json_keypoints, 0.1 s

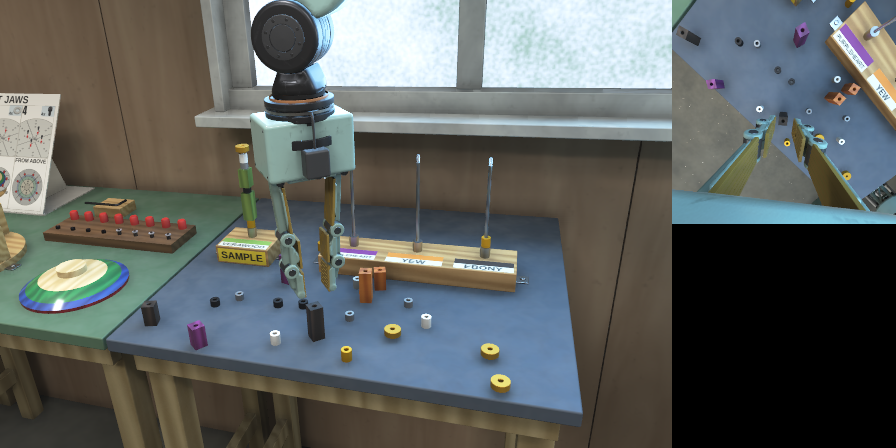R 816 28 107, 0 0 -100, -79 -61 0, 34. Base. Camera 562 721 515, 27 -87 -41, -96 -28 -5
{"arm": {"points": [816.7, 28.6, 226.9, 837.7, 44.7, 106.8, 794.9, 12.0, 107.0]}, "base": [0.0, 0.0, 0.000]}

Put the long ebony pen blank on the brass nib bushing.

{"arm": {"points": [816.7, 28.6, 209.9, 836.9, 45.6, 89.8, 795.6, 11.1, 90.0]}, "base": [0.1, 0.0, 0.000]}
